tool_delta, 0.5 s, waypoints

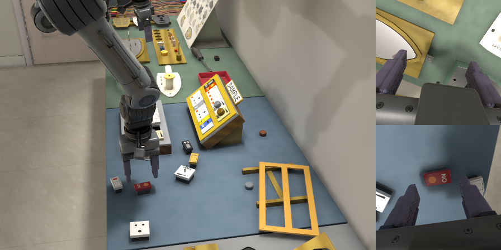R -123 728 895, 0 100 0, -95 0 -30, 62. L -174 638 1701, 6 99 16, 35 12 -93, 94. Base. Camera 789, 0 54 84, 100 0 0

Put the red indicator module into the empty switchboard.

R500500529 B500500500
